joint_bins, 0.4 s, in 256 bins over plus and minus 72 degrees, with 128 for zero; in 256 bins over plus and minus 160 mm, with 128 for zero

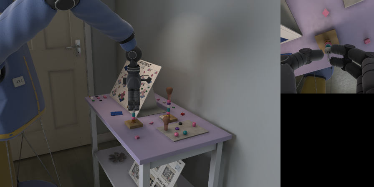R joints 124 19 -118 109 -65 26 -100, 696 -9 90, -1 0 -100, 15 -99 0, 13, tips 0 -19 159, 15 16 160, -15 17 160. Torso joints 455. Base. Camera 821 -1088 508, -8 95 -30, 100 9 0

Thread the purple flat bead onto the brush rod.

132 129 126 117 124 136 122 34 128 127 128 128 130 128 128 130 128 129 128 128 128
